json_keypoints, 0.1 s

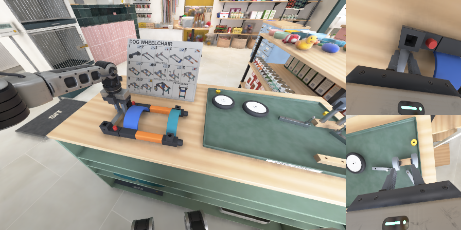R 373 -726 178, 35 -10 -93, -32 -95 -2, 39. L 591 187 16, 0 0 -100, -33 -95 0, 23. Base. Head -7 43. Camera 122 -10 408, 72 -9 -69, -12 -99 0
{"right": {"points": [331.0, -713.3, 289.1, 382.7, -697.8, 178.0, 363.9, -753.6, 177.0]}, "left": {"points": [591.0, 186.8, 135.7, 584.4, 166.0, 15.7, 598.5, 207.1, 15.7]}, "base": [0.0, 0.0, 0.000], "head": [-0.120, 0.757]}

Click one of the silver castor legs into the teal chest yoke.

{"right": {"points": [335.0, -732.1, 293.9, 385.3, -722.2, 181.5, 363.2, -776.8, 182.2]}, "left": {"points": [591.1, 186.9, 135.8, 588.1, 177.1, 15.8, 594.7, 196.1, 15.8]}}
